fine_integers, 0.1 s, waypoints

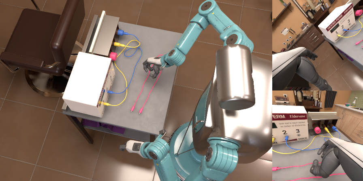R 420 -188 106, 20 50 -84, 76 -62 -19, 11, tips 17 28 106, 17 66 108, 6 43 74. L 377 242 229, -2 0 -100, -100 0 2, 96, tips 15 12 123, 21 -106 124, 4 -106 125. Base. Camera 256 496 1655, 12 -35 -93, -97 -24 -4
42041,-18750,10614,-24562,-10875,-5697,1147,1743,2822,10634,1734,6614,10771,614,4324,7410,37684,24163,22890,22129,-22117,-295,9600,1513,1198,12310,2122,-10567,12424,411,-10620,12530,0,0,0

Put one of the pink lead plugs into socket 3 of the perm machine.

41822,-5410,4614,-22102,-16933,-5536,1250,1746,2813,10636,1727,6578,10762,611,4371,7344,37611,24167,22933,22129,-22117,-287,9600,1513,1198,12310,2122,-10567,12424,411,-10620,12530,-23,-55,-1
